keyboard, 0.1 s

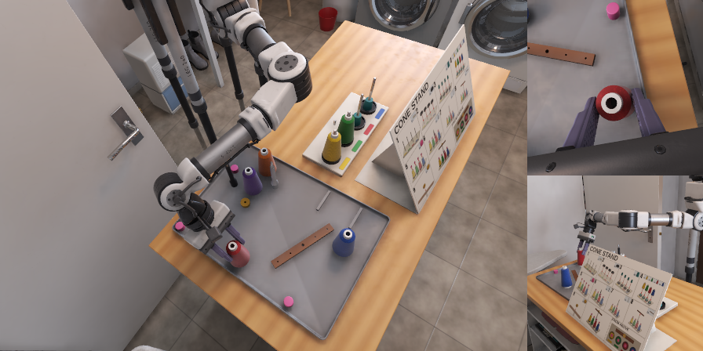R -152 730 221, 41 86 -29, -57 0 -82, 41. Base. Camera 820, -9 86 50, 99 11 0

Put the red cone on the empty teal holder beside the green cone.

> d1 r7 w1 x10
